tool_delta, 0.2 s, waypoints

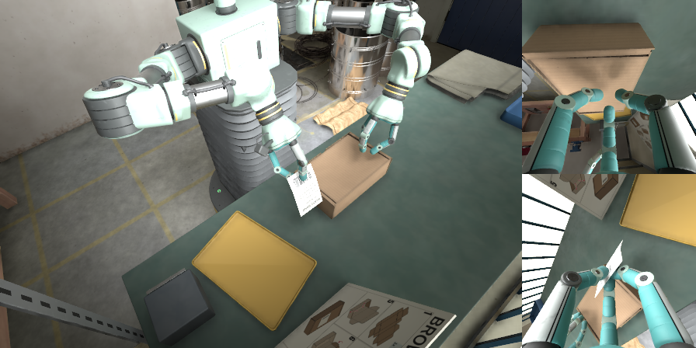R 42 528 403, 38 79 -48, -50 61 62, 0, tips 0 -9 146, 6 4 145, -6 4 145. L 250 604 548, -35 86 -37, 89 18 -42, 22, tips 0 19 147, 16 -9 146, -16 -9 146. Base. Camera 1503, -8 78 61, 100 10 0

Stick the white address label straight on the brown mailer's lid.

R428491509507503503500t500508496i492495495m509495495 L500500500500500500499t500500500i500500500m500500500 B500500500
